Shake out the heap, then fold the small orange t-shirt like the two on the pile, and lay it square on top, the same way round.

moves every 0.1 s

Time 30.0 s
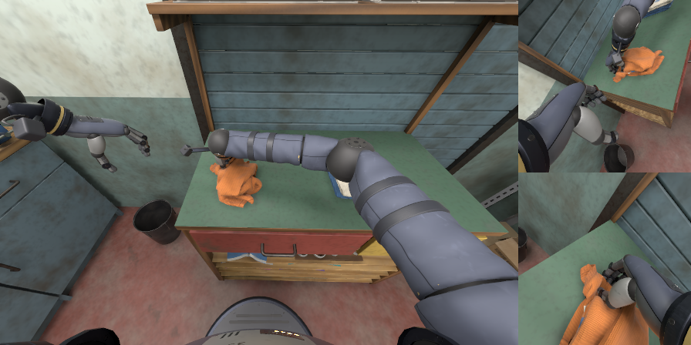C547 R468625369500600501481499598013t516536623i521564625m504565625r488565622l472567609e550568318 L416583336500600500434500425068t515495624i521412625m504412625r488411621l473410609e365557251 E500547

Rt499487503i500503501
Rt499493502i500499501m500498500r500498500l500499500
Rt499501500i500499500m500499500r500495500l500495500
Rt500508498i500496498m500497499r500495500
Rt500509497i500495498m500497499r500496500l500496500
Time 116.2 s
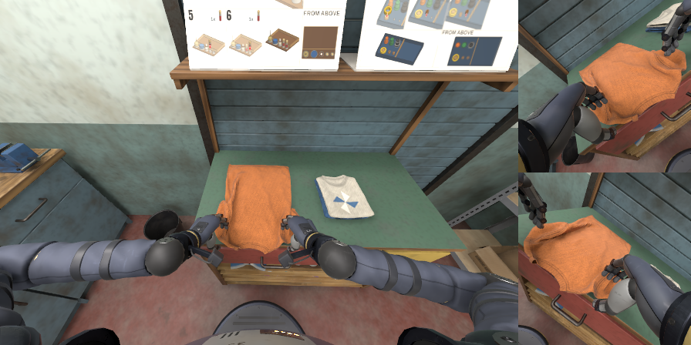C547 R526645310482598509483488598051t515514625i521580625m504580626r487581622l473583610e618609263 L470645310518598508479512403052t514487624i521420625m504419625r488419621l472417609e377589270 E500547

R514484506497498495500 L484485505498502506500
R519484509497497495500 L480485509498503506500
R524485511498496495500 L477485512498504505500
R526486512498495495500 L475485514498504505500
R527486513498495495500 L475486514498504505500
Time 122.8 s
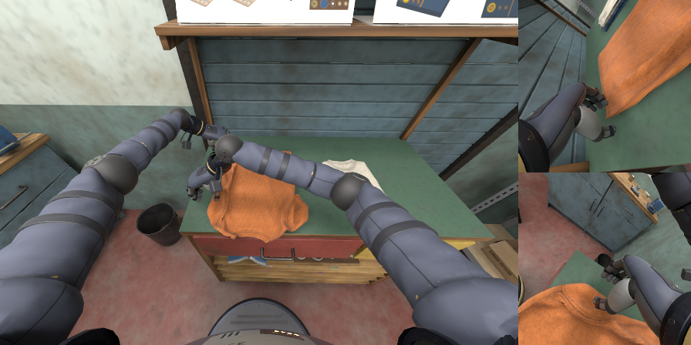C547 R459624334503600500400503505041t515519624i521575626m504575625r488576622l473578610e556589314 L462629403507596528401511490042t515482624i521425626m504425625r488424621l472422609e422576314 E500547

R500505500 L500504500
R500510499 L500506501
R500514499 L500508501
R500516500 L501510501
R500516500 L501511501
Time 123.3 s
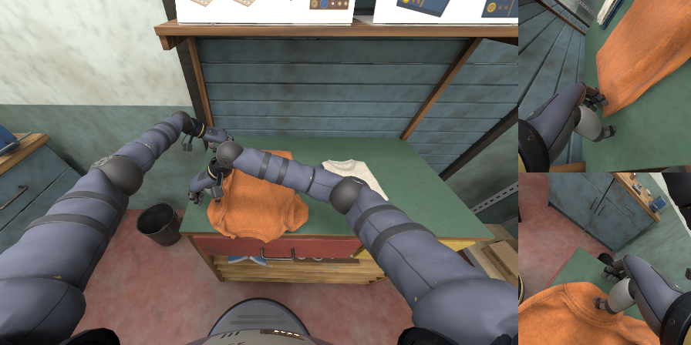C547 R459630333503600500400503505041t515519624i521575626m504575625r488576622l473578610e557592312 L462633404507596528401511490042t515482624i521425626m504425625r488424621l472422609e425577314 E500547

R499516499 L500510502
R499514499 L500508502
R499510500 L500510501
R500507501 Lt499500500
L500510501
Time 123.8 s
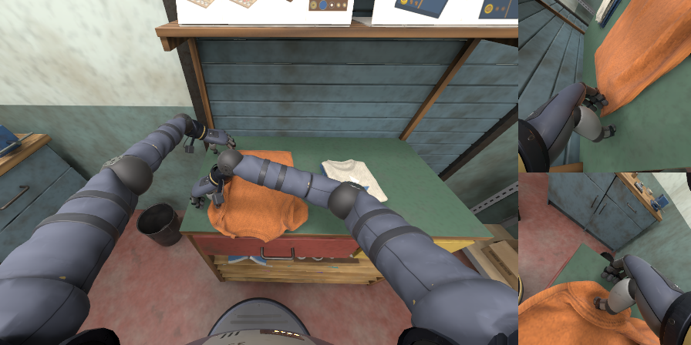C547 R458635334503600500400503505042t515518624i521575625m504575625r488576622l473578610e556595312 L462635405507596529401510490042t516481624i521425626m504425625r488424621l472422609e429577316 E500547

hold
Ri501500500 Lt499500501
hold
R501503502 L499506501500501499500
R500502502 L499504501
R500502502 L500503502
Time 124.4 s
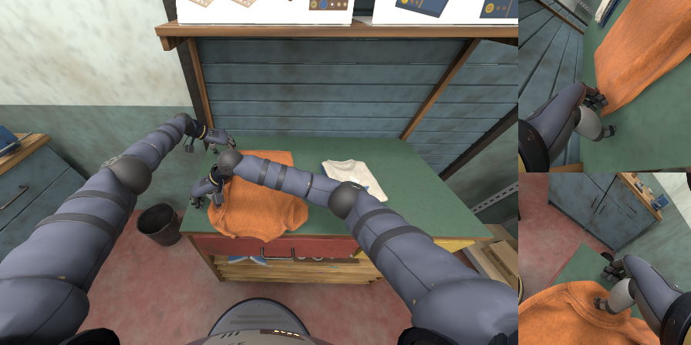C547 R458635333503600500400503505041t515519624i522575625m504575625r488576622l473578610e556595312 L462634405506596528401510490042t516481625i521425626m504425625r488424621l472422609e428577316 E500547

Lt498501501
Lt497500500
R500502501 L499504500
Lt497500500
Lt497500500
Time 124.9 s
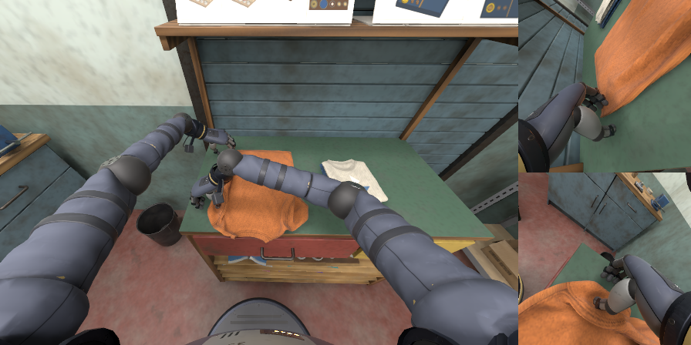C547 R458635333503600500400503505041t515518624i522575625m504575625r488576622l473578610e556595311 L462634404507596528401510490042t515481625i521425626m504425625r488424621l472422609e428577315 E500547

Ri499500500
L499504501500500501500
L499504501500499503500
L500505501500498504500
L500505501499499504500
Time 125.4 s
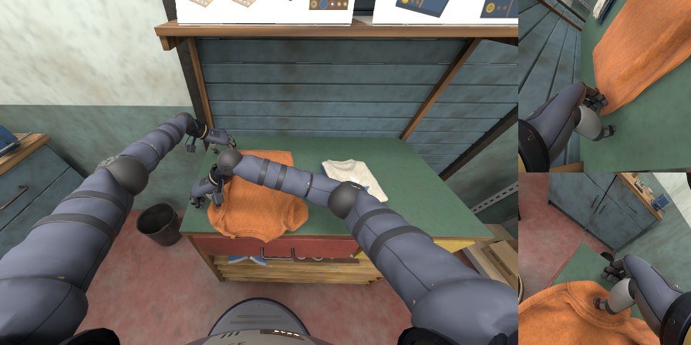C547 R458635333503600500400503505041t515518624i521575625m504575625r488576622l473578610e556595311 L462635404502596528401506488041t515480625i521425626m504425625r488424621l472422609e427577315 E500547

Rt500500501 Lt498502500
L499504501500500501500
Rt500501500i500499500m500499500r500499500l500501500 Lt499499499i500502500m500501500l501502500
Rt500504499i500498500m500498500r500493500l500493500 Lt501496500r500507500l501507500
Rt500509498i500496499m500497499 Lt502491498i500505499m500502499
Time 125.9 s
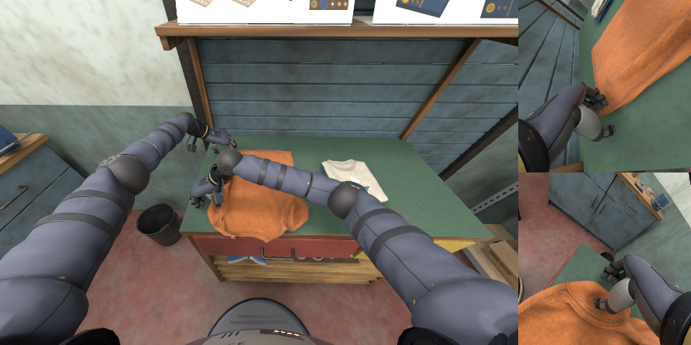C547 R458635333503600500400503505039t515519624i521573625m504574625r488572622l473575610e556595311 L462635404501596528401504489039t514479624i521426626m504426625r488428622l473427609e428577315 E500547

Rt500505500i500499500m500499500l500495500 Lt502487498i500508499m500503499l500504500
Rt500510499i500497500m500498500l500498500 Lt501501500i500501500m500500501r499500500l500499500
Rt500504499i500499500m500499500r500498500l500498500 Lt500498500i500504499m500501500r500501500l500501500
Rt501516497i500492499m500495499r500498500l500497500 Lt500506501i500501500m500502500r500498500l500498500
Rt500499500i501500500m500499500r500503500l500502500
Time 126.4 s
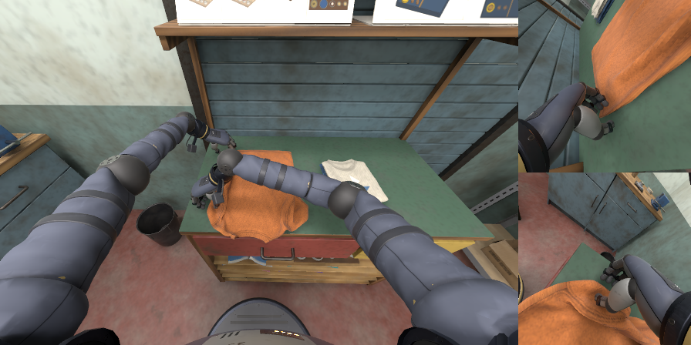C547 R458635333504600500400504505026t516527623i521567625m504570625r488568622l472570610e556594311 L462635404501596528401505488032t515474624i521428625m504428625r487430621l473428609e428577315 E500547

Rt500498501r500501500l500501500 Lt500502501i500504500m500503500r500501500l500501500
Rt500502500i500500501m500499500r500496500l500497500 Lt500496500i500502500m500499500r500503500l500503500
Rt500498500i500501500m500501500r500498500l500498500 Lt501485497i500507499m500502500r500503500l500504500
Rt500506499i500497500m500498500r500497500l500496499 Lt502475492i500513497m500506498r500502500
R501502501t500501500m500497500r500501500l500501499 L499503501t502481494r500502500l500502500
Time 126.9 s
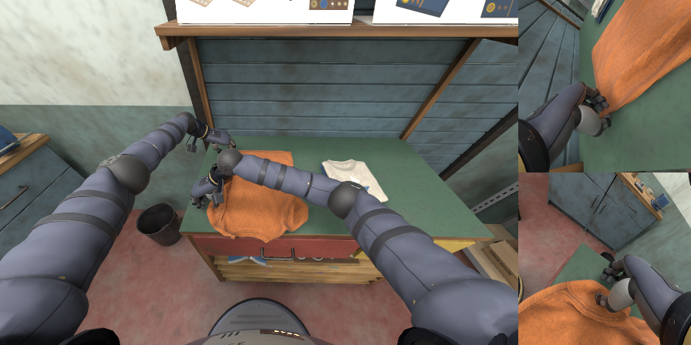C547 R458635333503600500400503505027t515527624i521568625m504569625r488566622l472567609e556594311 L462635404501596528401504488008t516457619i521435624m504433624r488433621l473431609e428577315 E500547

Rt500507499i500495499m500498500r500498500l500498500 Lt502485494i500513497m500507498r500503500l500503500
Rt499500501i500499500m500498500r500501500l500502500 Lt498515506i500496502m500497502r500504500l500503500
Rt500509498i500496499m500498499r500496500l500496500 Lt498512505i500497501m500498502r500504500l500504500
Rt499498501i500500501m500497501r500499500l500499500 Lt499505503i500501500m500500501r500503500
Rt500507499i500498500m500499500r500496500l500496500 Lt500498500i500501500r500502500l500503500
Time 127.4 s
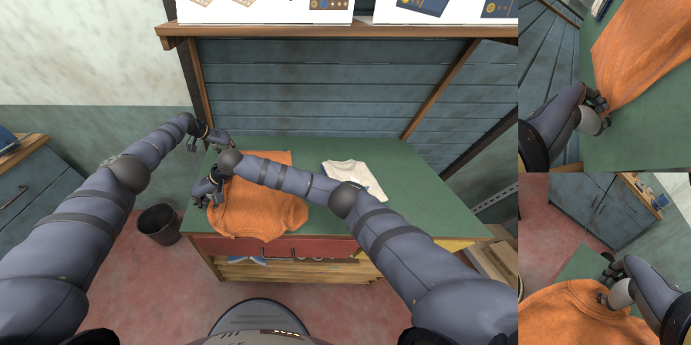C547 R458635333503600500400503505021t515529624i521564625m504565625r488564622l472566609e556594311 L462635404501596528401504488011t516462622i521437624m504435625r488438621l473436609e428577315 E500547

Rt501517495i499493498m500496499 Lt500499500
Rt500504499i500498499m500498499r500496500l500497500 Lt500502501i500500501r500502500
Rt500496501i500503501m500501501r500500499l501500500 Lt500501500l500501500
Rt500502500i500499500m500499500r500498500l500498500 Lt501495499i500503500m500502500
Rt501514496i500492498m500496499 Lt501494498r500501500l500501500
